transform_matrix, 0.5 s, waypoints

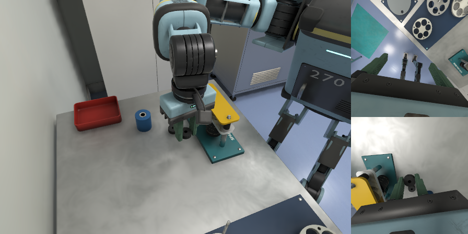R 543 -257 81, 0 0 -100, 93 -37 0, 28. L 483 130 216, 0 0 -100, 0 -100 0, 110. Base. Camera 837 -53 491, -55 -44 -71, -63 77 1
right matrix: 0.370 0.929 0.002 0.543 0.929 -0.370 -0.004 -0.257 -0.003 0.003 -1.000 0.081; gripper: 0.028
left matrix: 1.000 0.001 0.000 0.483 0.001 -1.000 0.000 0.130 0.000 0.000 -1.000 0.216; gripper: 0.110
base: 0.000 0.000 0.000

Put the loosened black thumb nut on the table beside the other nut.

right matrix: 0.491 0.871 0.004 0.545 0.871 -0.491 0.000 -0.261 0.002 0.003 -1.000 0.015; gripper: 0.000
base: 0.000 0.000 0.001
